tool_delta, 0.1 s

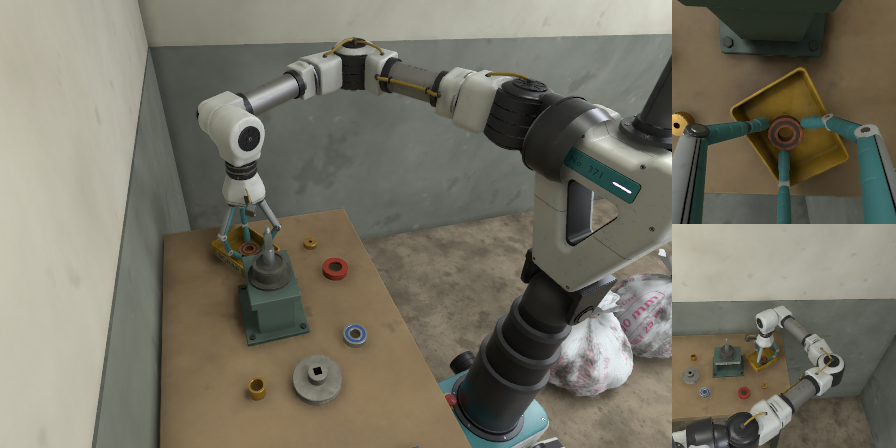R -160 629 665, 0 100 0, -98 0 18, 47, tips 0 -28 198, 27 16 199, -26 15 199. Camera 648, 4 63 77, 100 -6 0

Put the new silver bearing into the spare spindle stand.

R500500483500500500502t500499500i500500500m499501500
